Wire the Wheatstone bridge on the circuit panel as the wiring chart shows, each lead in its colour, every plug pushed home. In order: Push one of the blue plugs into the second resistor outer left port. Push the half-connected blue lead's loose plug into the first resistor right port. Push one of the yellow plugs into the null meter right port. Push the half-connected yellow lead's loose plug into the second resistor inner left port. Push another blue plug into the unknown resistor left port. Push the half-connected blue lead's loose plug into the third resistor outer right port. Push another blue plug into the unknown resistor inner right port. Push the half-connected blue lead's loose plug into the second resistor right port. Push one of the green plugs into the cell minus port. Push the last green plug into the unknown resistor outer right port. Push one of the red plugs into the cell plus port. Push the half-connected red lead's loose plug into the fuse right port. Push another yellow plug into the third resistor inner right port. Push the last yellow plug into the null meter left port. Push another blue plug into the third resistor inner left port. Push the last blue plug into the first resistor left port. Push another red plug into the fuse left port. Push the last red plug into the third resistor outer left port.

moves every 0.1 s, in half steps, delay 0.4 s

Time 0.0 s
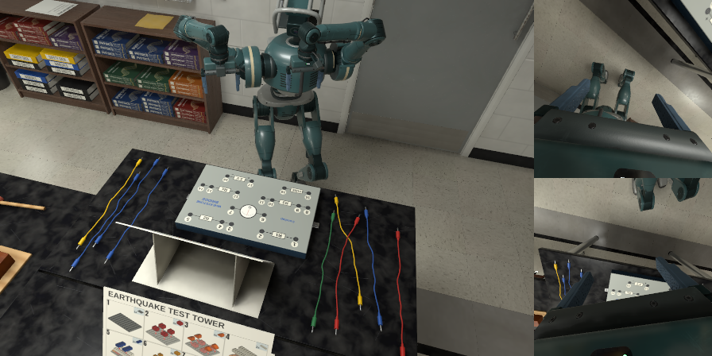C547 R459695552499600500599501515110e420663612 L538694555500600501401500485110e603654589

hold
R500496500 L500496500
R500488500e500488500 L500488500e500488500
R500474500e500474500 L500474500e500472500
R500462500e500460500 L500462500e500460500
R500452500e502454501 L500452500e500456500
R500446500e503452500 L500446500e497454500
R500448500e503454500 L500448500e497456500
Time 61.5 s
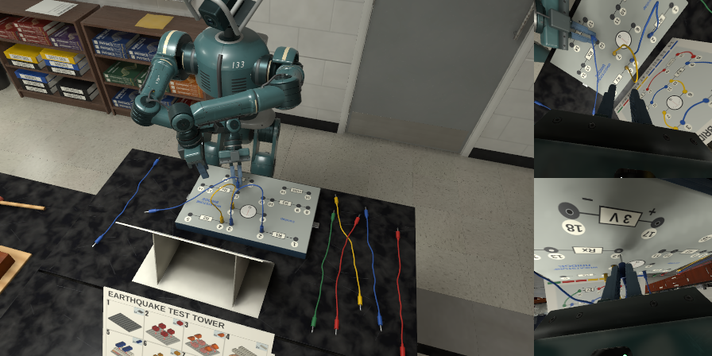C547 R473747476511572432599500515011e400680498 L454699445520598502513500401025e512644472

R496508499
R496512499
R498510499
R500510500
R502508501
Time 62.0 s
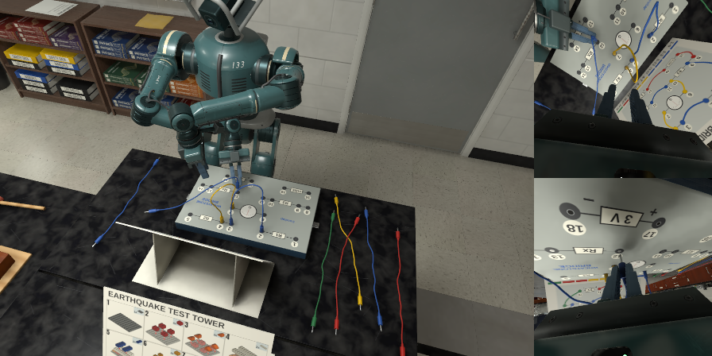C547 R473748476511572432599500515011e400680498 L454699445520598502513500401025e512644472

R500508500
hold
hold
hold
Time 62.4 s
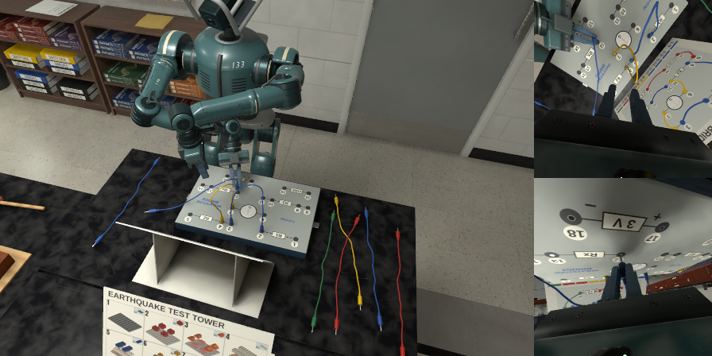C547 R473750475511572431599500515011e400681499 L454699445520598502513500401025e512644472

R497512500
R499520502
R499526502
R499524502
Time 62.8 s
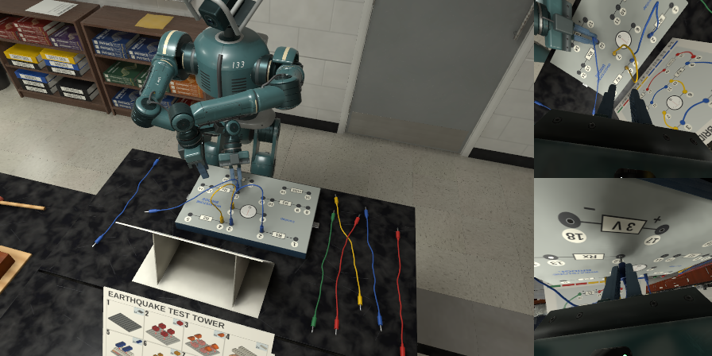C547 R473750475511572431599499515011e400681499 L454699445520598502513500401025e512644472

R497524500
R497524500
hold
hold
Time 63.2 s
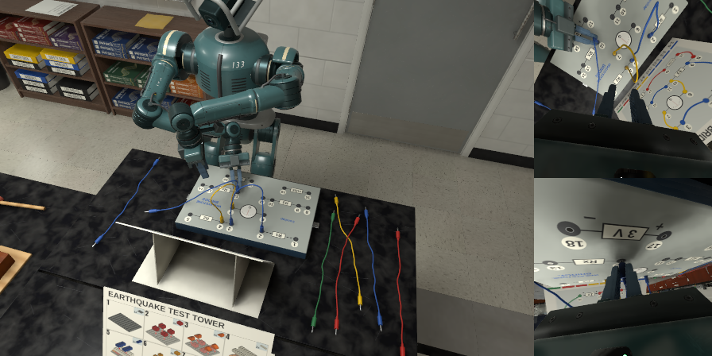C547 R473753476511571430599500515011e401683499 L454699445520598502513500401025e512644472

R497508500
R497498500
R499496502
hold
hold
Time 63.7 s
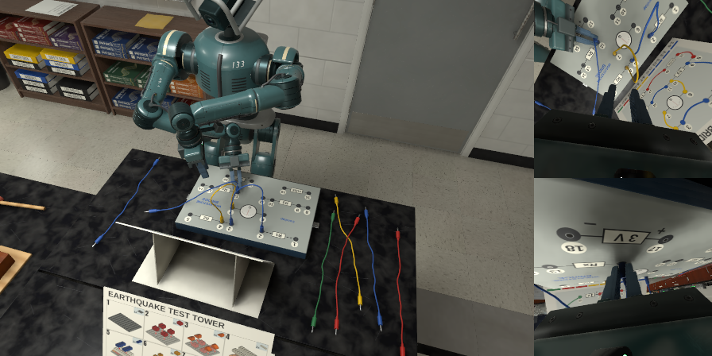C547 R473754475511571430599499515011e400684499 L454699445520598502513500401025e512644472

hold
R499496502499500502511
hold
R500498500500500500500
